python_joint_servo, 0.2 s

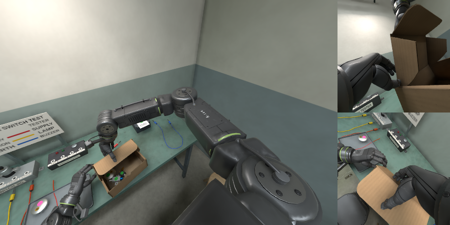R joints 87 26 -98 95 81 -65 58, 493 -5 1020, -44 6 -90, 86 30 -40, 70, tips 13 -2 105, 18 80 106, 3 81 105, -11 82 102, -23 81 89. L joints 3 12 -10 86 -65 35 92, 538 82 929, 51 -68 -52, -53 23 -82, 19, tips 12 -23 104, 17 -55 105, 3 -54 105, -11 -49 103, -23 -51 92. Torso joints 823. Base. Camera 122 -52 1504, 61 -47 -64, -61 -79 0
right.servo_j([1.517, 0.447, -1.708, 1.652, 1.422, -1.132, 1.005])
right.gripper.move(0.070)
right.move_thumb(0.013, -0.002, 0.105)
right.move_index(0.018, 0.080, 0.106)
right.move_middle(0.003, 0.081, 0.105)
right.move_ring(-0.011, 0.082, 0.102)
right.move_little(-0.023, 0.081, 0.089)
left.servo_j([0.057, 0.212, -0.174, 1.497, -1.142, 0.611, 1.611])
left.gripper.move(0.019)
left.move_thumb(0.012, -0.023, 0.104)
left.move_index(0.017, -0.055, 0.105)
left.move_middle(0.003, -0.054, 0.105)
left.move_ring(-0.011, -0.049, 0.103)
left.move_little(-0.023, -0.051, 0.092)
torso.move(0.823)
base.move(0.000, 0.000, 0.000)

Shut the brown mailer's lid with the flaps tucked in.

right.servo_j([1.501, 0.509, -1.731, 1.785, 1.236, -1.045, 1.127])
right.gripper.move(0.063)
right.move_thumb(0.013, 0.004, 0.106)
right.move_index(0.018, 0.077, 0.106)
right.move_middle(0.003, 0.080, 0.105)
right.move_ring(-0.011, 0.077, 0.102)
right.move_little(-0.023, 0.077, 0.091)
left.servo_j([0.057, 0.212, -0.173, 1.496, -1.141, 0.612, 1.610])
left.gripper.move(0.023)
left.move_thumb(0.013, -0.020, 0.104)
left.move_index(0.017, -0.057, 0.105)
left.move_middle(0.003, -0.056, 0.105)
left.move_ring(-0.011, -0.051, 0.103)
left.move_little(-0.024, -0.053, 0.092)
